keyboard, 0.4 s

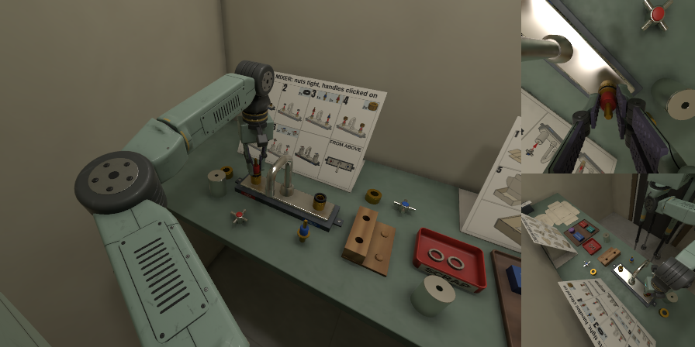R -14 430 558, 0 100 0, -97 0 -24, 22. Base. Head 31 40. Camera 523, 0 64 77, 100 0 0

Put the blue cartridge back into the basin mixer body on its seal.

> z13
